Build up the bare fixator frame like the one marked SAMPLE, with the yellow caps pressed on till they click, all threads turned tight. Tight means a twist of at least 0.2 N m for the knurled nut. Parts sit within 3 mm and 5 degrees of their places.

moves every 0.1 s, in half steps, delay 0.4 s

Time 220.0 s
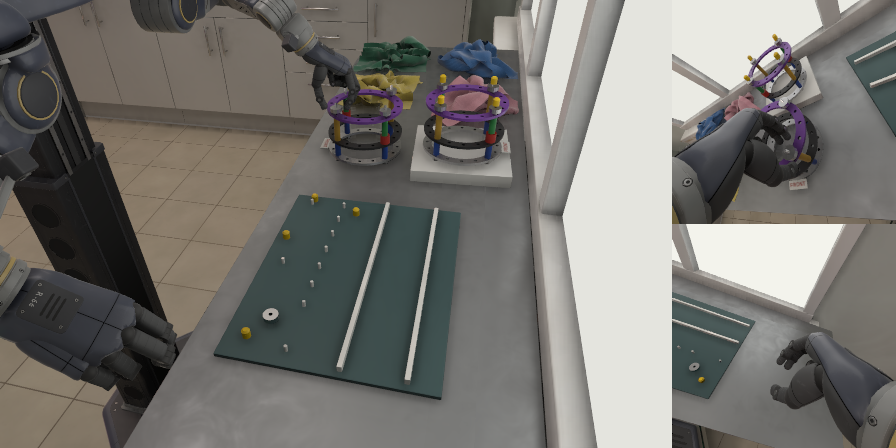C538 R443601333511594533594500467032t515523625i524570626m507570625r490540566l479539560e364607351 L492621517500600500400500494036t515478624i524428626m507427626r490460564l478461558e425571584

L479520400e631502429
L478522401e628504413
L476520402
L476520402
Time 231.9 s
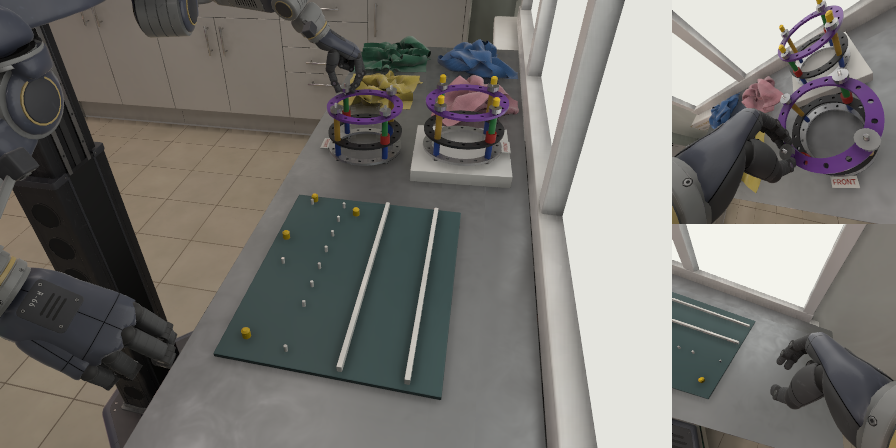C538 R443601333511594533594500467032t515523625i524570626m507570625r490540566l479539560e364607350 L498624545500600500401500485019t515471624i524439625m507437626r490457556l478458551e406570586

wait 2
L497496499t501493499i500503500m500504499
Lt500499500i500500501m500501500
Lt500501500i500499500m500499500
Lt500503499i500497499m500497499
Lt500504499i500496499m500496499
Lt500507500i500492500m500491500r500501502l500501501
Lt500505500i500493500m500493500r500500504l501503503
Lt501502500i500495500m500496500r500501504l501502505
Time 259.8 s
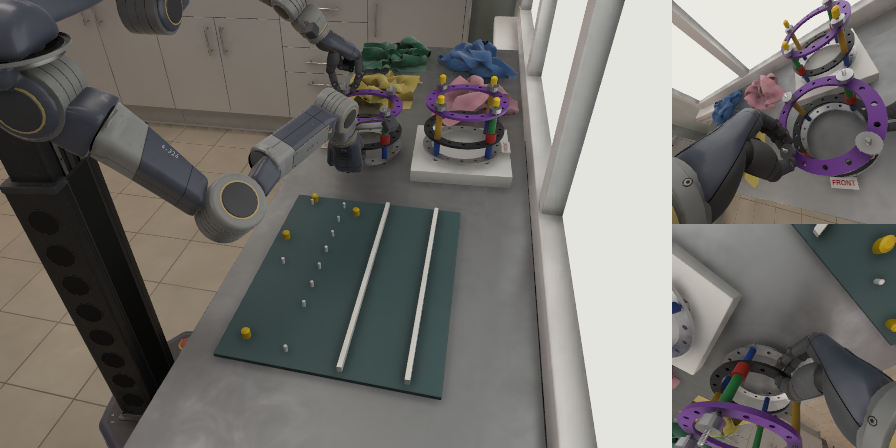C538 R504646508519530593494595470000t515539623i524553625m506552626r490543556l478542551e451612406 L498624545499600500401499487019t515471625i524438626m506437626r490459559l478459553e413548587

L500498500500564500500
L497498499500572500500
L497498497500576500500
L498498496500588500500
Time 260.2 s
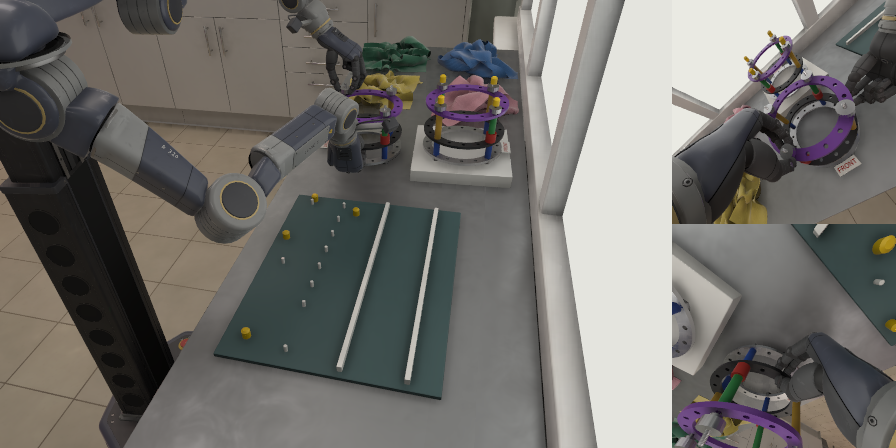C538 R504646508519530593494595470000t515539623i524553625m506552626r490543556l478542551e451612406 L498624545500600500406500534019t515471625i524438626m506437626r490458558l478459553e407549588

L498498496500600500500e581534485
L498500496500606500500
L498498496502608499500e600504469
L498498496502606499500
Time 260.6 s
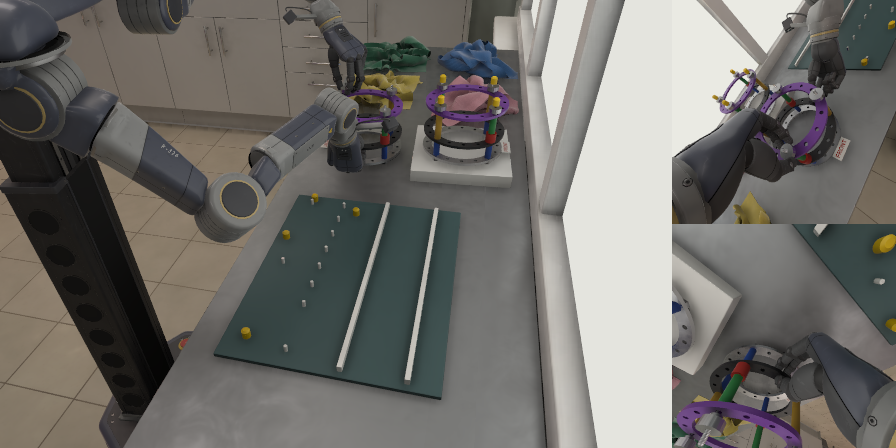C538 R504646508519530593494595470000t515539623i524553625m506552626r490543556l478542551e451612406 L498624545500600500437500578019t515471625i524438626m506437626r490458558l478459553e408567590

L497500497503606501500e600488453
L496498495503608501500e599478447
L498498494503602501500e586462446
Rt502526489i498491497 L498498496503566501500
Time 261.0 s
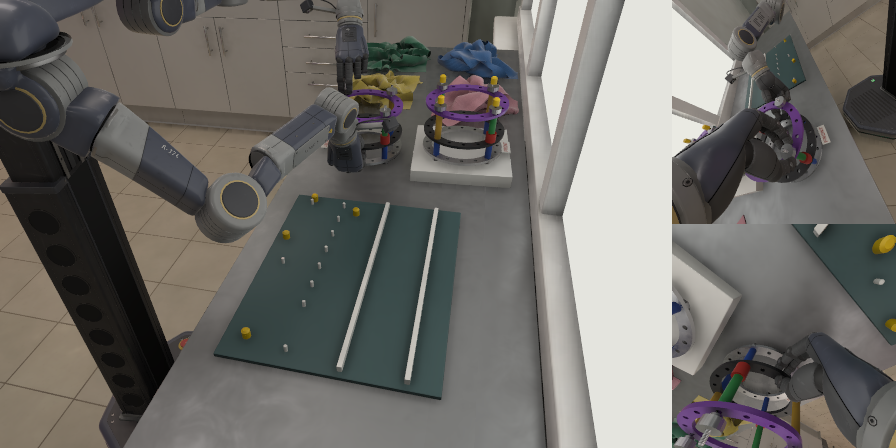C538 R504646508519530593494595470000t515539623i524553625m506552626r490543556l478542551e451612406 L498624545501600499511500599019t515471625i524438626m506437626r490458558l478459553e427572586

L497498497502526499500
hold
L497498499
hold
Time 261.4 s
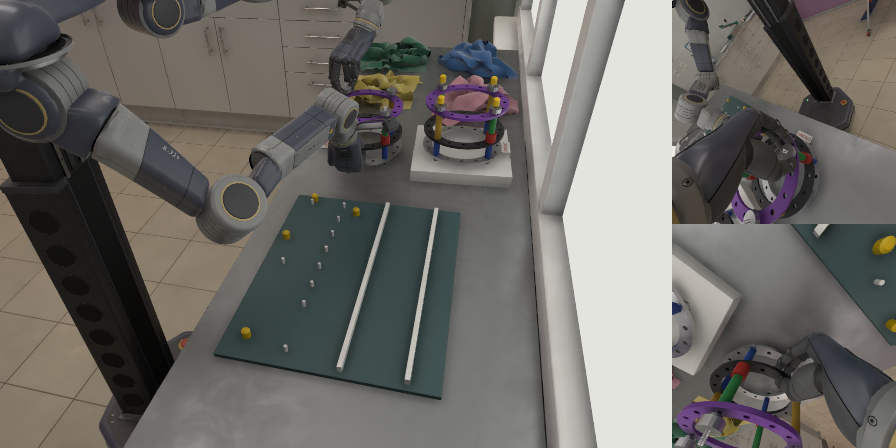C538 R504646508519530593494595470000t515539623i524553625m506552626r490543556l478542551e451613406 L498624545500600499576500565019t516471625i524438626m506438626r490458558l478459553e446567576

hold
Le503516497
Lt498493498e505528496
Lt499496499i500502499m500501499e505526496
L497498497500498500500t500501500i500499500m500499500
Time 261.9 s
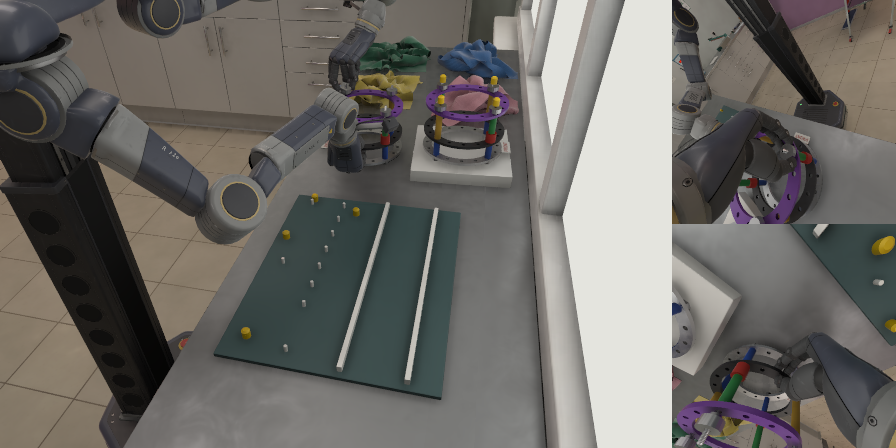C538 R504646508519530593494595470000t515539623i524554626m506553626r490543556l478542551e451613406 L498624545500600500579500561019t516471625i524438626m506438626r490458558l478459553e448566574

L497496497500494500500t500502500i500498500m500498500e499514498
L497492499500492500500t500503500i500497500m500497500
L497488499500482500500t500504500i500496500m500496500
L497486497500470500500t500506500i500491500m500492500r500500502l500500502
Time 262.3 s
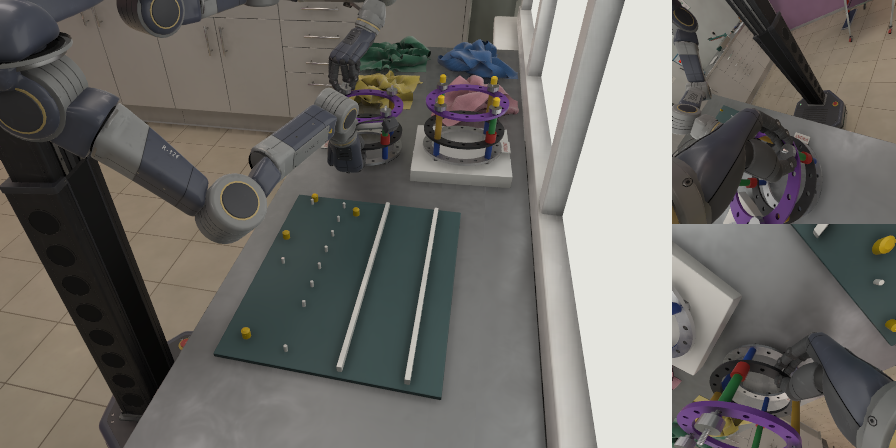C538 R504646508519530593494595470000t515539624i524553626m506553626r490543556l478542551e451613406 L498624545500600500579500561019t516472625i524438626m506437626r490458558l478459553e448570574

R497498499498500501500 L497488499500446500500t500504500i500493500r500501505e464508524
L496494500500416500500m500496500r500500504e440512538
L496496500500398500500r500500503l500500502
L497498499500394500500i499500500r500500502e411518540
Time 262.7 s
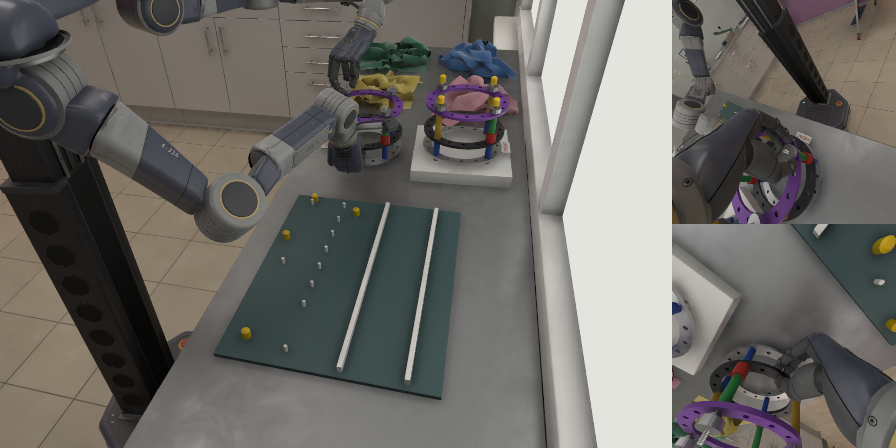C538 R504646508519530593494595470000t515539624i524553626m506553626r490543556l478542551e451612406 L498623545500600500574500567026t516475625i524435626m506434625r490458558l478459553e446572575

L497498499500394500500
L497498497499392498500t500499500r500500502l500500502e405508527
L498498496499394498500r500501501
L497498497499400498500r500501501e427482513
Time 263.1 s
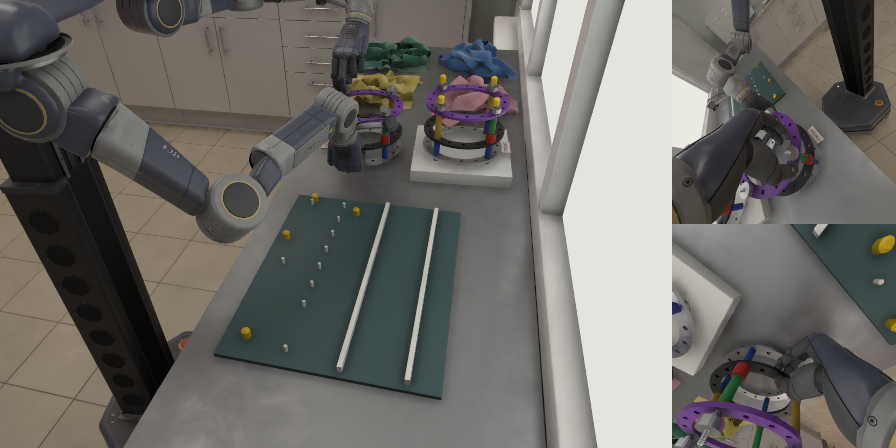C538 R504646508519531593494595470000t515539624i524553626m506553626r490543556l478542551e451612406 L498621545500600500525500597036t515479625i524428626m506428626r490458562l478459555e433575582

L497500497499406498500r500501501l501501501
L497500497499416498500l501501501
L498498496500424500500
L498498496498426501500
